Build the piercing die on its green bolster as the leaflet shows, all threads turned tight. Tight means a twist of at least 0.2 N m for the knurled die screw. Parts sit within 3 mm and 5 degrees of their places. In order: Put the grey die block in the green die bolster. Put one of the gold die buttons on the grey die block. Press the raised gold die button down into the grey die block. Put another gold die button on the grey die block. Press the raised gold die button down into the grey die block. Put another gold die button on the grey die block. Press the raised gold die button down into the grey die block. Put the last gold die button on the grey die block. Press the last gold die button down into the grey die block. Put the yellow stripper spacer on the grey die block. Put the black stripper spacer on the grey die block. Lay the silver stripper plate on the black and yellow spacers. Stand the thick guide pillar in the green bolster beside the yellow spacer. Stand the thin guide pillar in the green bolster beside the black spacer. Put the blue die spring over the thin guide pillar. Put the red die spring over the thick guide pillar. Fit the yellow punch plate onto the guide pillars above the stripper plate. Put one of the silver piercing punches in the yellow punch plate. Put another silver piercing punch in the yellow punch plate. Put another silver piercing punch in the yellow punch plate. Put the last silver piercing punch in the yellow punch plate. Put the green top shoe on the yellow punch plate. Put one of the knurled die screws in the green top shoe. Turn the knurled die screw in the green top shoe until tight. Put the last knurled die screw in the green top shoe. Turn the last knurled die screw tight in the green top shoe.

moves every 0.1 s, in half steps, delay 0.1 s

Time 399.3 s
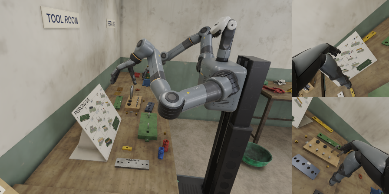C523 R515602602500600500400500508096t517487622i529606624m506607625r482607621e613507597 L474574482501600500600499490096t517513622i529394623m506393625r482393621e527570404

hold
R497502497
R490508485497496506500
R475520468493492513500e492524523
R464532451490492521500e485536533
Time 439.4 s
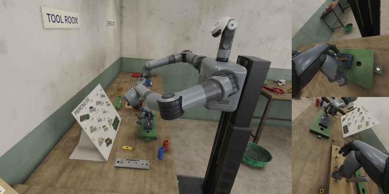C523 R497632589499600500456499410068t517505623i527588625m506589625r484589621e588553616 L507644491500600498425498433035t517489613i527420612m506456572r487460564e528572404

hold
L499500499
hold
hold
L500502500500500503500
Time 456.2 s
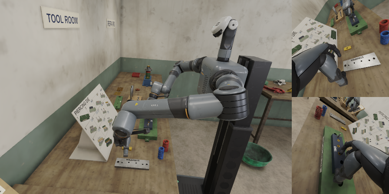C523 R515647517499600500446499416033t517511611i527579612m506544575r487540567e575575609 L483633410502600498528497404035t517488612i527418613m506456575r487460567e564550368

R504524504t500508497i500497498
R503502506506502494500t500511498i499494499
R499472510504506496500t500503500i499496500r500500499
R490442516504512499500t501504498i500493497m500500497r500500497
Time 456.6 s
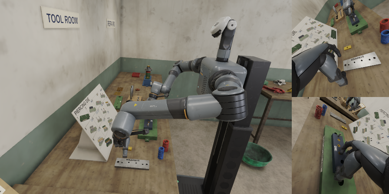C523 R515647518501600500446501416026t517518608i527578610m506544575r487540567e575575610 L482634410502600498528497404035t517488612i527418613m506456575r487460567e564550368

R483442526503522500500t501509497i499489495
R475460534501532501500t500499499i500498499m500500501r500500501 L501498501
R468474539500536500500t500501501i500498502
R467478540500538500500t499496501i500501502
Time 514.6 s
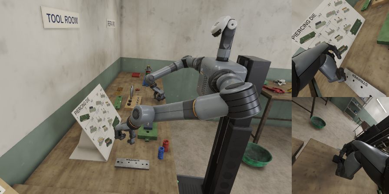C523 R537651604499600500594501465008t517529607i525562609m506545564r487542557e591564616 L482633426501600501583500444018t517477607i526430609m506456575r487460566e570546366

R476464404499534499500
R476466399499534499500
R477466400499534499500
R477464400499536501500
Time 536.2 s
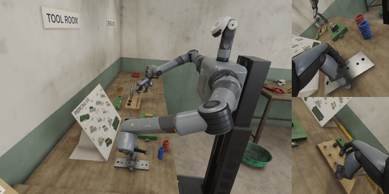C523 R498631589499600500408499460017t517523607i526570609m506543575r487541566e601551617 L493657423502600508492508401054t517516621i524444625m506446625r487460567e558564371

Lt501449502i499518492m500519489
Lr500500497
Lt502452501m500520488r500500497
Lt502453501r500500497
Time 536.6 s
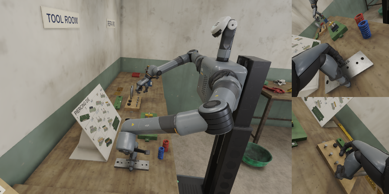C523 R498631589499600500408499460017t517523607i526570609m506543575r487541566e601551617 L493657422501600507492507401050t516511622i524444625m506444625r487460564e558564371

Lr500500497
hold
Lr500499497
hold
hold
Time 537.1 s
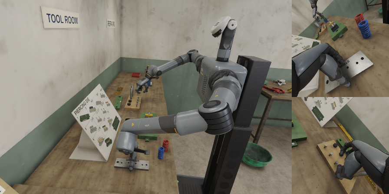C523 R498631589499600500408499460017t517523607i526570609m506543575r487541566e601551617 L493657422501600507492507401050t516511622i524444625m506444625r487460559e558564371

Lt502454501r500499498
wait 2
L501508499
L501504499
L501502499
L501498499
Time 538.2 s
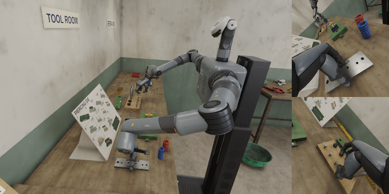C523 R497631589500600500408500460017t517523607i526570609m506543575r487541566e601551617 L493656422502600507492507401050t516510623i524444625m506444625r487458556e558563371

hold
L500490503
L499490501
L500490500t502456502r500499500
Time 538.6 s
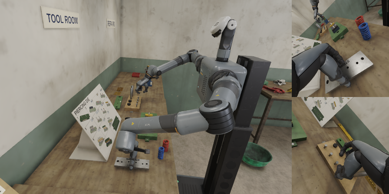C523 R497631589500600500408500460017t517523607i526570609m506543575r487541566e601551617 L493655422502600508492508401050t516510623i524444625m506444625r487458556e559563371

hold
hold
L501490501
L500484503497502500500
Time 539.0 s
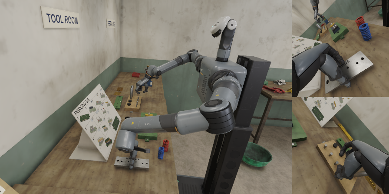C523 R497631589500600500408500460017t517523607i526570609m506543575r487541566e601551617 L493654422502600508492508401050t516510623i524444625m506444625r486457556e559562371

L503476511497508500500
L507468524499514501500
L515462542500522500500i499517493
L518458556500530500500
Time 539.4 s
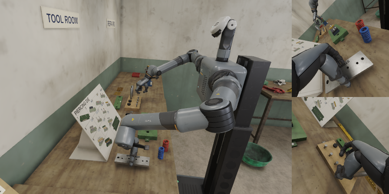C523 R497631589500600500408500460017t517523607i526570609m506543575r487541566e601551617 L494650425502600508486508401050t516510623i524444625m506444625r486457556e559561371

L521458565497536500500
L522460566497536500500e473498516
L522460566499536499500e471498519
L521460565500536500500e469500520
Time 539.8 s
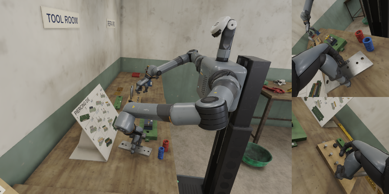C523 R497631589500600500408500460017t517523607i526570609m506543575r487541566e601551617 L498642437504600507463507407050t517510623i524443625m506444625r486457556e554561373

L521460565500536500500e464502526
L522458563499536501500t501458502i499518492e466504526
L521458565499536501500e462498530
L521462565500536500500
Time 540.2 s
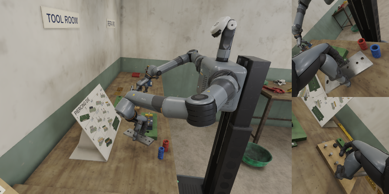C523 R497631589500600500408500460017t517523607i526570609m506543575r487541566e601551617 L502634451505600505439507421050t517510623i524443625m506444625r486457556e547561378

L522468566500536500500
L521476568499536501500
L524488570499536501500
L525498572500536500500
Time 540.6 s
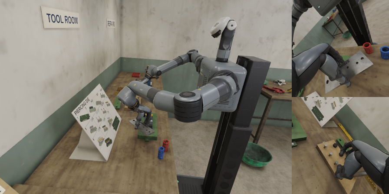C523 R497631589500600500408500460017t517523607i526570609m506543575r487541566e601552617 L506628465506600504420507440050t517510623i524443625m506444625r486457556e538563387

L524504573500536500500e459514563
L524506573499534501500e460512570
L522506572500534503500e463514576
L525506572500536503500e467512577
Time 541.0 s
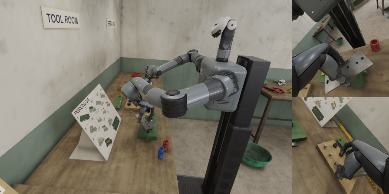C523 R497631589500600500408500460017t517523607i526570609m506543575r487541566e601551617 L511630481507600502407507463050t517510623i524443625m506444625r486457556e529567400

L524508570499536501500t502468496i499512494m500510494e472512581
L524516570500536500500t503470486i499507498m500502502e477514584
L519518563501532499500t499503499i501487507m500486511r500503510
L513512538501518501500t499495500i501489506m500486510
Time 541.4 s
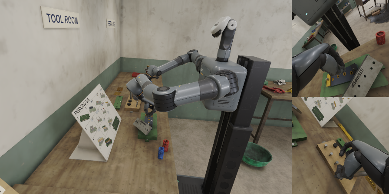C523 R497631589500600500408499460017t517523607i526570609m506543575r487541566e601552617 L516632496507600500401507490000t517468624i523460619m506463615r486457556e522570418

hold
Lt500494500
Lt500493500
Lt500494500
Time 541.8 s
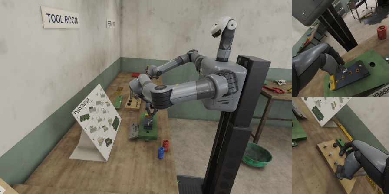C523 R497631589500600500408499460017t517523607i526570609m506543575r487541566e601552617 L518633501506600500400506498000t517465624i524449625m506450625r487460566e521571424

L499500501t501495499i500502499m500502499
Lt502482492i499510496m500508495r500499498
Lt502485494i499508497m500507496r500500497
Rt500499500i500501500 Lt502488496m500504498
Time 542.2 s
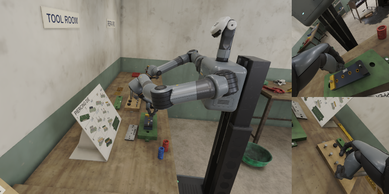C523 R497631589500600500408499460017t517523607i526570609m506543575r487541566e601552617 L518633501506600500400506497000t517459623i524449625m506451624r487460566e521571424

R498502487500496500500t500493501i501507500 L500492500t501496498i500501499m500498500
R495504473501492499500t500488506i501512505 L500480500t500514501i501485501m500481502r500500501
R493508446503484497500t500484512i501516513 L498468493500494500500t500532501i503468501m500470502r500500503
R490512418501474496500t500483515i501517515 L497464480500488500500t500534501i503472501m500468501
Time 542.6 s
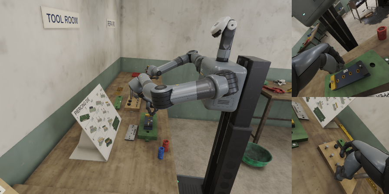C523 R497631587500600500409500458023t517519608i526574609m506543575r487541566e600553617 L518632501506600500400506497000t517458623i524448625m506450624r487460563e521570423

R486516397501466496500t500488510 L494474466500480500500i502478499m500478499
R484518390504464496500 L489488454500470500500
R484518387504464496500t500498501 L488500446500464500500
R485518389504466496500 L489504442500462500500e527486423
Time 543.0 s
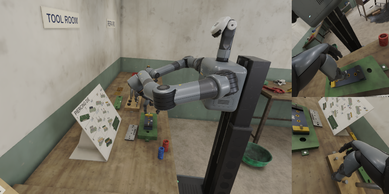C523 R495635567503600503421504438052t517500623i528593625m506543575r487541566e592566616 L517626495506600501402506483061t517492624i527415625m506415625r487460566e523568414

R485518389504466496500 L491504444499462501500e530486429
R487516390506464497500 L489504445499464501500e533490434
R487518390506464497500 L489506445501464501500e537490436
R485518389506464497500 L489506445500462500500
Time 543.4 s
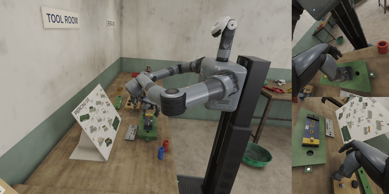C523 R492638543505600507440509420052t517499624i528593625m506543575r487541566e576578609 L514627483504600501410505456064t516494624i527414625m506413624r487460566e530565398

R487518390504466499500 L489504445500462500500
R487518398504468499500 L489504445499464501500
R490520421504476499500 L491506444499464501500
R495520448501484499500 L489506445500462500500
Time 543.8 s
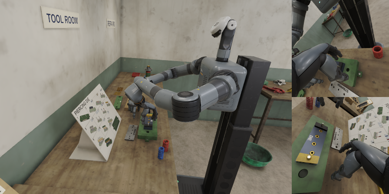C523 R489643520504599513463513408052t517499624i528593625m506543575r487541566e560586596 L512628471503600502426504433064t516494624i527414625m506413624r487460566e539562385

R498514476500492500500 L488504446500462500500
L489502448499462501500
L491504446499462501500e548468465
Re499494504 L491506444499464501500
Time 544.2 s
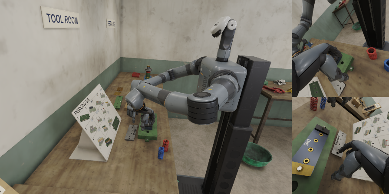C523 R488646513504599514470515406052t517499624i528593625m506543575r487541566e556588591 L509629459502600503448503415064t516494624i527414625m506413624r487460566e550558376

L488504444500464500500
L489504445499462499500
L489506445497462500500
R500500500 L489506445499464501500
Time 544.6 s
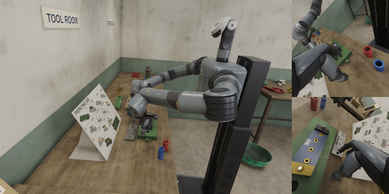C523 R488646513504599514470515406052t517499624i528593625m506543575r487541566e556587591 L507630447501600502474503404064t516494624i527414625m506413624r487460566e560552370

L489504445500464500500
L489504445499462499500
L488504446497462500500
L489506448499464501500
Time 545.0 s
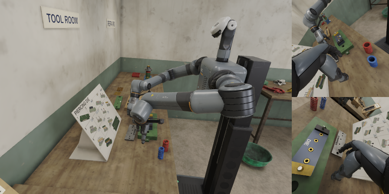C523 R488646513504599514470514406052t517499624i528593625m506543575r487541566e556587591 L505631435501600502501502400064t516494624i527414625m506413624r487460566e569546367

L491504455500468500500
L494502463500474500500
L494502477499484501500
L497502492
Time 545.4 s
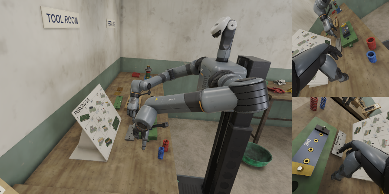C523 R488646513504599514470514406052t517499624i528593625m506543575r487541566e556587591 L503632425501600501525501403064t516494624i527414625m506413624r487460566e575541366

hold
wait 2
Rt500499500i500501500
Rt500496500i500505500
Rt500492499i501509499
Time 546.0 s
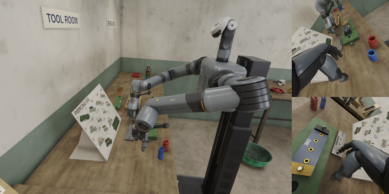C523 R488646513504599514470514406053t517499624i528594625m506543575r487541566e556587591 L502632424500600501528501404064t516494624i527414625m506413624r487460566e576541366

Rt500490498i501510498
Rt501492498
Rt500495499
hold
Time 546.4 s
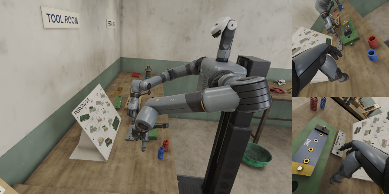C523 R488646513504599514470514406067t517490622i529604624m506543575r487541566e556587591 L502632424500600501528501404064t516494624i527414625m506413624r487460566e576541366

Rt500499500i500501500
hold
R500502500t500504501i499490501
R500506500t500510502i499490502
R500510500t500510501i499492501
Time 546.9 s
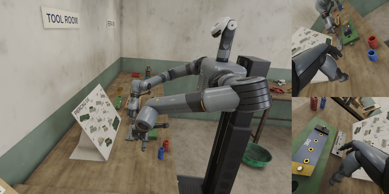C523 R488646513504599514470514406069t517488622i529603624m506543575r487541566e556587591 L502632424500600501528501404064t516494624i527414625m506413624r487460566e576541366

R500512500i500496500
R500512500t500501500i500498500
R501512499t500505501i500493501m500500499r500500499
R501512499t500502500i500499500m500501500r500499500
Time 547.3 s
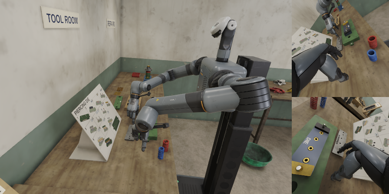C523 R488648513504599514470514406054t517498623i528594625m506543575r487541566e556588591 L502632424500600501528501404064t516494624i527414625m506413624r487460566e576541366

R500510500
R500510500m500500501r500500501
R500512500
R501512501
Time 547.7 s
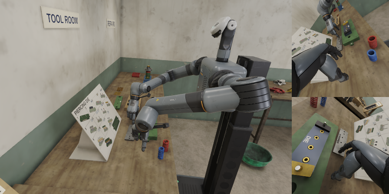C523 R488651513504599514470515406052t517500624i528593625m506544575r487540566e556589590 L502632424500600501528501404064t516494624i527414625m506413624r487460566e576541366

R500510500
R500508500
hold
L500500500
